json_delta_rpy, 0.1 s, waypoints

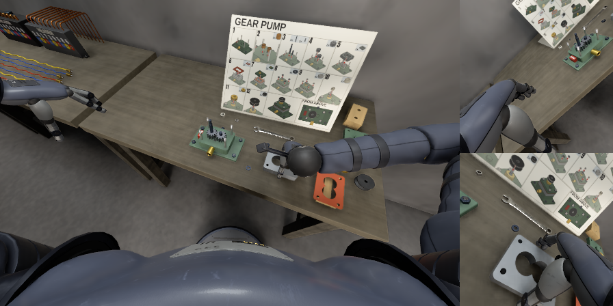R 406 -188 885, 0 0 -100, 94 -34 0, 96, tips 15 -13 123, 24 106 124, 6 106 125, -10 40 66, -21 39 60. L 400 399 1093, 0 0 -100, -87 50 0, 96, tips 15 12 123, 21 -106 124, 4 -106 125, -13 -107 122, -28 -104 102. Base. Head 1 58. Camera 119 2 1409, 52 1 -85, 2 -100 0

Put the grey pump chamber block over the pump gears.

{"right": {"position": {"x": 0.1, "y": 0.1, "z": 0.6}, "rotation": {"roll": -0.2, "pitch": -0.5, "yaw": -0.4}, "thumb": {"thumb_x": 0.0, "thumb_y": 4.9, "thumb_z": 1.0}, "index": {"index_x": 0.0, "index_y": -5.0, "index_z": 1.0}, "middle": {"middle_x": 0.0, "middle_y": -2.4, "middle_z": 0.0}, "ring": {"ring_x": 0.0, "ring_y": 0.0, "ring_z": 0.2}, "little": {"little_x": 0.3, "little_y": 0.0, "little_z": 0.0}}, "left": {"position": {"x": 0.0, "y": -0.1, "z": 0.7}}}
